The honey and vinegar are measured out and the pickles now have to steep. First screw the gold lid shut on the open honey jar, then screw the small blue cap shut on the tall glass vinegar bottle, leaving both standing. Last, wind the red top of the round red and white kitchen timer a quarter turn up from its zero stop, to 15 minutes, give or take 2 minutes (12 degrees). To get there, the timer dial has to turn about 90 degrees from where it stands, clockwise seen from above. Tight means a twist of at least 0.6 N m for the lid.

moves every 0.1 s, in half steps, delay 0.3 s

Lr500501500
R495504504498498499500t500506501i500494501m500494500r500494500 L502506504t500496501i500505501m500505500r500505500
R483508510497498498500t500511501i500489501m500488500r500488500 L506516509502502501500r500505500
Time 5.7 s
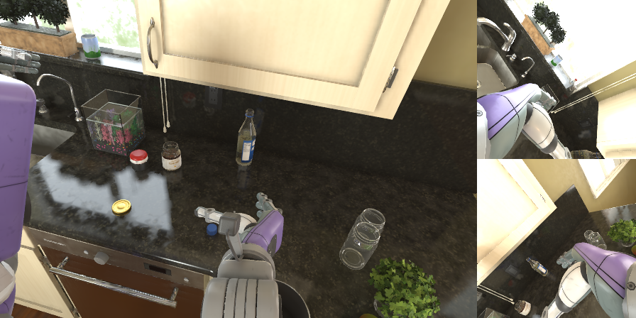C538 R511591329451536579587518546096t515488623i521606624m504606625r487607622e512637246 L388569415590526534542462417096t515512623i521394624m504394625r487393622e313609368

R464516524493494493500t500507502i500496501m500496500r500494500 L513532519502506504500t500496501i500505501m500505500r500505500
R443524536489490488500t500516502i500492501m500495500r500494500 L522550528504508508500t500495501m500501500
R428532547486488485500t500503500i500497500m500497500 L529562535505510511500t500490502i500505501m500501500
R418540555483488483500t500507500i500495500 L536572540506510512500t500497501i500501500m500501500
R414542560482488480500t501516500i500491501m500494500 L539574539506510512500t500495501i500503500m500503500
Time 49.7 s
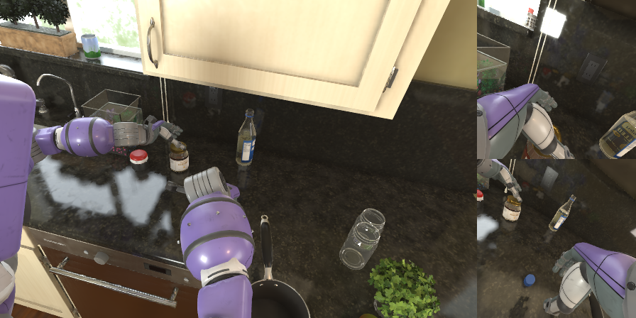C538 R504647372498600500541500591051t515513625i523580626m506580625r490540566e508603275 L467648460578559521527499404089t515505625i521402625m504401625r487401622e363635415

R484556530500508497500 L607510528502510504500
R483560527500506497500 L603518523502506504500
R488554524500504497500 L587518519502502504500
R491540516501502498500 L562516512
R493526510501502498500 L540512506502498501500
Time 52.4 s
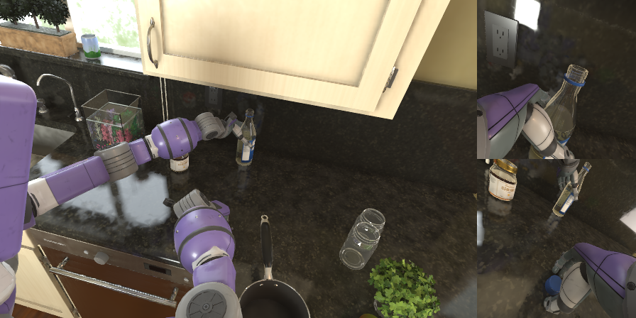C538 R500678385500600500554500584046t515516624i523577625m506578625r490540566e505615292 L527653473576565509512500401082t515502624i521405625m504405625r487404622e431633402

Rt500504500i500496500m500495500 Lt500496500i500504500m500505500r500504500
Rt500504500i500496500m500495500 Lt500496500i500504500m500505500r500504500
Rt500504500i500496500m500495500 Lt500496500i500504500m500505500r500504500
Rt500504500i500496500m500495500 Lt500496500i500505500m500500499r500504500
Rt500504500i500496500m500495500 Lt500496500i500505500m500499500r500504500
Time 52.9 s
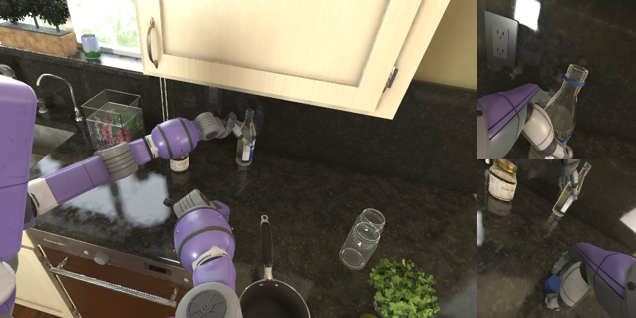C538 R500678385500600500554500584034t515522624i523571625m506571625r490540566e505615292 L527653473576565509512500401069t515496625i521410625m504412625r487409622e431633402

Rt499500500i500496500m500495500 Lt500496500i500505500r500505500
Rt500505499i500498500m500498499r500500499 Lt500496500i500505500r500505500
Rt501518495i499494498m500493497r500500497 Lt500496500i500499500r500505500
Rt503530490i498489496m500489495 Lt500495500i500502500m500502500r500501500
Rt503531488i498486495m499486493r500500497 Lt500483498i500509499m500505499r500502499
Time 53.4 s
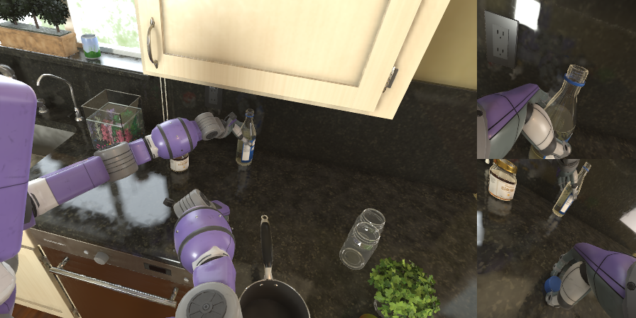C538 R500678385500600500554500584027t515524625i524566625m506565626r490540566e505615292 L526653474576565509512500401061t515490625i521416625m504412625r487416622e431633402

Ri498485495m499485493r500500497 Lt501472495i500517498m500509499r501504499
Lt502469494i500519498m500509499r501505499
Rt502529489r500500497 Lt502468493i499520497m500511499r501506500
Rr500501497 Li499520497
hold
